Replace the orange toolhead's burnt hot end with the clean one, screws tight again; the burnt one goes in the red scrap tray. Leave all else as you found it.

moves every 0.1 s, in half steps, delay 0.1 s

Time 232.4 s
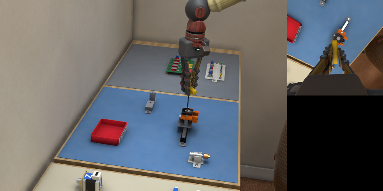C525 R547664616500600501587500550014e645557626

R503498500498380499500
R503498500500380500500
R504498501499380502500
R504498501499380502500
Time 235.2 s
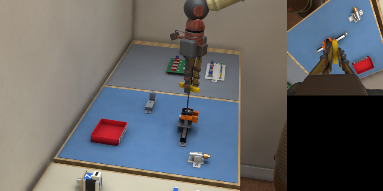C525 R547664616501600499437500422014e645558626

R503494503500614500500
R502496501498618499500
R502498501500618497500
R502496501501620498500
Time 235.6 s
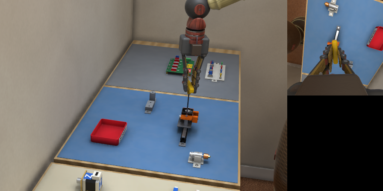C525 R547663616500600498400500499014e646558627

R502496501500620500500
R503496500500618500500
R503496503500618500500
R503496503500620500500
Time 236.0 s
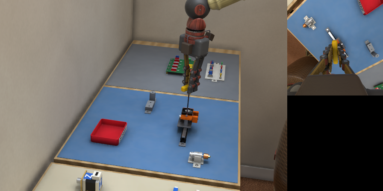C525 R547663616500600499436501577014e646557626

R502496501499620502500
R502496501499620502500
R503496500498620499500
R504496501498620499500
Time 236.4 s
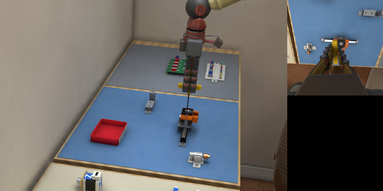C525 R547663616499600500520500598014e646557626

R503496503500618500500
R504498501500618500500
R504498501500620500500
R503496500499620502500
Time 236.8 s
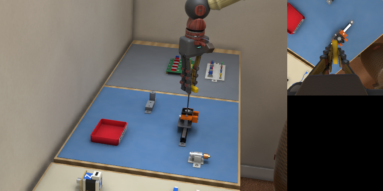C525 R547663616500600501588500547014e645557626

R502496501499620502500
R504496501498620499500
R504498501498620499500
R504498501500620500500
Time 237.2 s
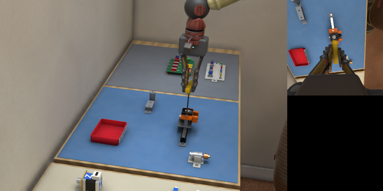C525 R547663616501600500592499461014e645557626

R504496501500618500500
R503496500500610500500
R503496500500570500500
R502496501500526500500
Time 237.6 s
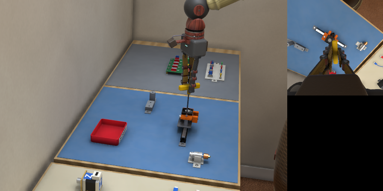C525 R547663616501600500534499406014e644556626

hold
hold
R504496501
Re503518500
hold
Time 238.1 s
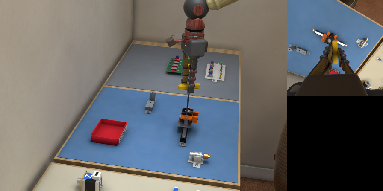C525 R547663616502600500530499404014e644556626

R503496500500502500500
hold
R502498501
hold
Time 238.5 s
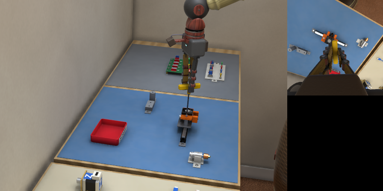C525 R547663616502600500529500404014e645557626

Re498510499
hold
hold
R502496501
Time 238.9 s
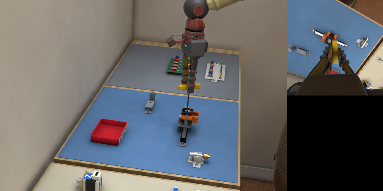C525 R547663616502600500529499404014e645558626

R502500501
R502504501
R503506500499492502500
R504502501499450502500
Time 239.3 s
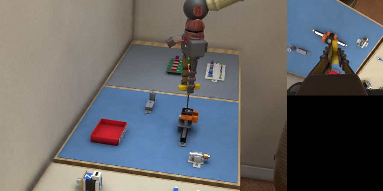C525 R547664616502600500529499404014e644558626

R504498501499406502500
R503498500500384500500
R503498500500380500500
R503498500500380500500
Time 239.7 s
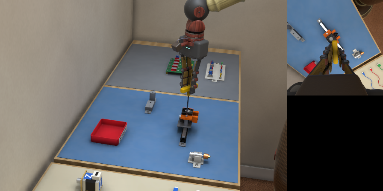C525 R547664616501600501577500436014e644558626

R503498503499382502500
R502498501499382502500
R502498501500380500500
R503498500500380500500
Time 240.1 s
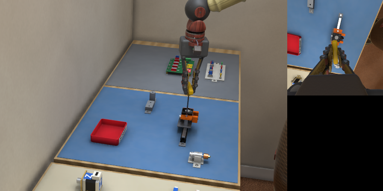C525 R547664616500600501598500518014e645558626

R503498500500380500500
R503498500500380500500
R503498500500380500500
R503498500500380500500
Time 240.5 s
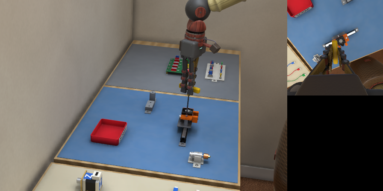C525 R547664616499600500547500588014e645557626

R503498500500382500500
R503498500500382500500
R504498501500380500500
R504498501500380500500
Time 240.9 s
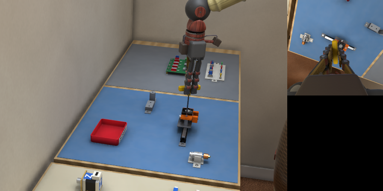C525 R547664616499600500462500592014e645557626

R504498501500380500500
R503498500500380500500
R503498500500380500500
R504498501500380500500
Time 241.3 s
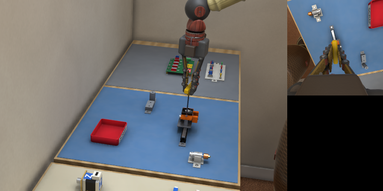C525 R547664616500600499404500528014e645557626

R504498501500380500500
R504498501500382500500
R504498501500390500500
R504498501500430500500
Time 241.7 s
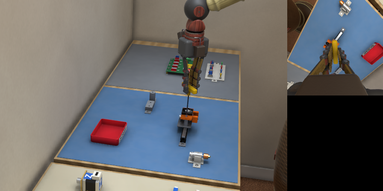C525 R547664616501600499418500443014e644557626

R503498500500474500500
Re500522500
hold
hold
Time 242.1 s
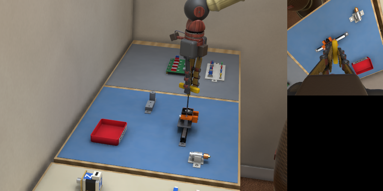C525 R547664616501600500439500420014e644557626

R503492503
R503488503497508500500
R504486501497550500500
R503490500500594500500
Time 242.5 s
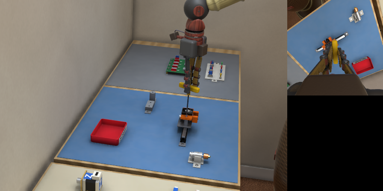C525 R547663616501600499437500422014e645558626

R502494501500614500500
R502496501500618500500
R502496501500618500500
R502496501500618500500
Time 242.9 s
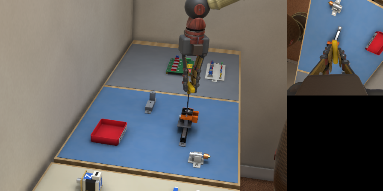C525 R547663616500600498401500488014e646557627

R502496501498620499500
R502496501498620499500
R503496503500620500500
R504498501500620500500
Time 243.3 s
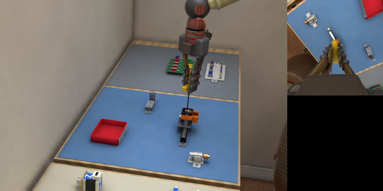C525 R547662616500600499428501569014e645557626

R503496500500618500500
R502496501498618499500
R502496501497620500500
R504498501499620502500
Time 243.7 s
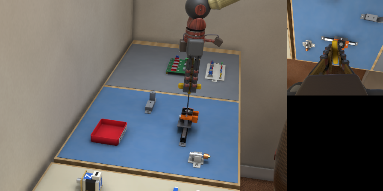C525 R547662616500600500508500600014e645556626

R504496501500620500500
R504496501500620500500
R502498501498620499500
R503498503498618499500
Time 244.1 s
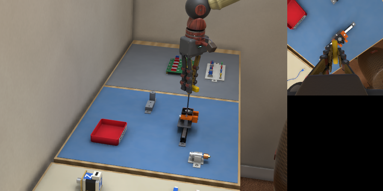C525 R547662616500600500576500565014e645556626

R503496503500618500500
R504494501500620500500
R504494498499620502500
R503496500500620500500
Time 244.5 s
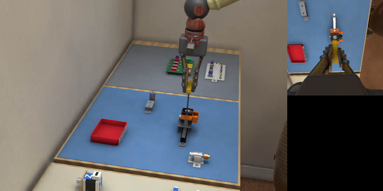C525 R547663616501600500596499472014e645556626

R504498501500620500500
R502498501500612500500
R504496501500570500500
R504496501500526500500
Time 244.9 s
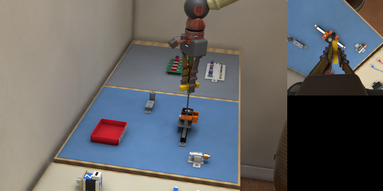C525 R547663616501600500540500408014e644556626

hold
hold
R502498501
R502500501
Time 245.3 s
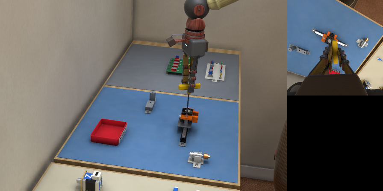C525 R547663616501600500529500404014e644556626

R503504500
R503506500500492500500
R502502501500452500500
R502498501499410502500
